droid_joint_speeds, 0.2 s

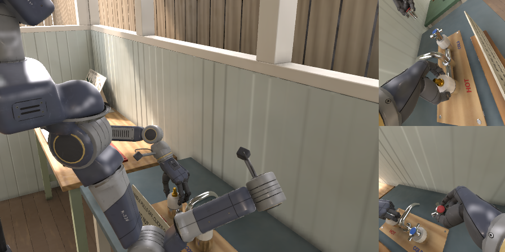R joints 53 30 -9 88 60 -97 -2, 481 -347 220, 8 71 -70, 99 -11 0, 12, tips 13 28 124, 15 64 125, 6 45 62, -10 43 55, -22 42 51. L joints 20 50 -77 76 69 -60 -37, 470 -49 83, 0 1 -100, -14 99 1, 45, tips 16 -17 124, 24 -77 125, 6 -77 125, -10 -42 57, -22 -41 52. Torso joints 710. Base. Camera -197 -841 740, 64 69 -35, 73 -68 0

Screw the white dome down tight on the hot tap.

[0.00, 0.00, 0.00, 0.00, 0.00, 0.00, 0.00, 1.00, 0.000, 0.000, 0.000, 0.000, 0.000, 0.000, 0.000, 0.000, 0.000, 0.000, 0.000, 0.000, 0.000, 0.000, 0.000, -0.61, 0.40, 0.29, -1.05, 1.18, -0.83, -2.35, 0.69, 0.000, 0.000, 0.000, 0.000, 0.000, 0.000, 0.000, 0.000, 0.000, -0.004, -0.005, -0.005, -0.002, -0.005, -0.004, 0.000, 0.000, 0.000, 0.00]
